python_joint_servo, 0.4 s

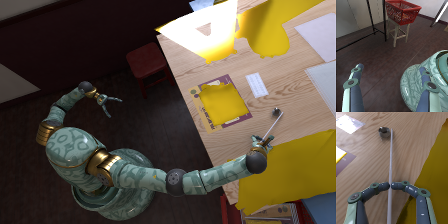R joints -16 110 29 35 -46 59 -128, 481 -628 769, 71 -13 -69, -18 -98 0, 1, tips 0 -8 84, 0 3 84. L joints 48 47 -24 133 -81 73 -124, 360 48 650, -5 -84 -54, -100 6 0, 83, tips 0 50 96, 0 -49 97. Torso joints 23. Camera 204 -482 1521, 27 29 -92, 47 -87 -13
right.servo_j([-0.271, 1.916, 0.502, 0.617, -0.804, 1.023, -2.241])
right.gripper.move(0.001)
right.move_thumb(0.000, -0.008, 0.084)
right.move_index(0.000, 0.003, 0.084)
left.servo_j([0.843, 0.823, -0.413, 2.318, -1.406, 1.282, -2.161])
left.gripper.move(0.083)
left.move_thumb(0.000, 0.050, 0.096)
left.move_index(0.000, -0.049, 0.097)
torso.move(0.023)

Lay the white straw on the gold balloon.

right.servo_j([-0.294, 1.919, 0.540, 0.602, -0.755, 1.068, -2.331])
right.gripper.move(0.000)
right.move_thumb(0.000, -0.005, 0.082)
right.move_index(0.000, 0.000, 0.083)
